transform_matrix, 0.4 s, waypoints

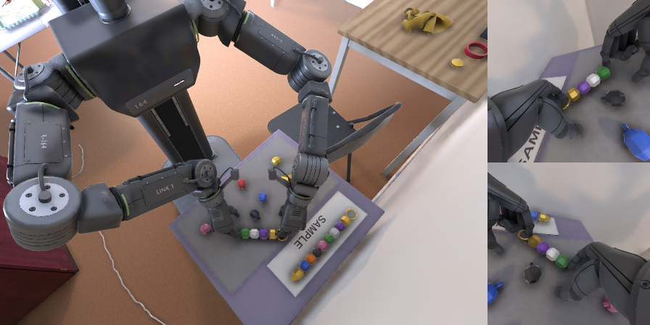R 486 -25 17, 15 29 -95, 88 -48 0, 26, tips 13 13 104, 12 66 105, 5 36 62, -9 34 56, -18 33 50. L 553 74 13, -18 -15 -97, -74 68 4, 26, tips 13 -12 105, 13 -66 105, 5 -37 62, -9 -34 55, -18 -33 50. Base. Camera 660 -50 711, -42 19 -89, 57 82 -9
right matrix: 0.454 0.878 0.152 0.486 0.829 -0.479 0.287 -0.025 0.325 -0.004 -0.946 0.017; gripper: 0.026; thumb: 0.013 0.013 0.104; index: 0.012 0.066 0.105; middle: 0.005 0.036 0.062; ring: -0.009 0.034 0.056; little: -0.018 0.033 0.050
left matrix: -0.652 -0.736 -0.180 0.553 -0.723 0.676 -0.145 0.074 0.229 0.035 -0.973 0.013; gripper: 0.026; thumb: 0.013 -0.012 0.105; index: 0.013 -0.066 0.105; middle: 0.005 -0.037 0.062; ring: -0.009 -0.034 0.055; little: -0.018 -0.033 0.050
base: 0.000 0.000 0.000

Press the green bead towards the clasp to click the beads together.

right matrix: 0.420 0.895 0.150 0.487 0.841 -0.446 0.305 -0.025 0.340 -0.002 -0.941 0.017; thumb: 0.013 0.012 0.104; index: 0.015 0.066 0.106; middle: 0.005 0.036 0.063; ring: -0.008 0.034 0.055
left matrix: -0.673 -0.710 -0.207 0.550 -0.699 0.702 -0.136 0.071 0.242 0.053 -0.969 0.008; gripper: 0.027; index: 0.014 -0.067 0.106; ring: -0.009 -0.035 0.055
base: 0.000 0.001 0.000
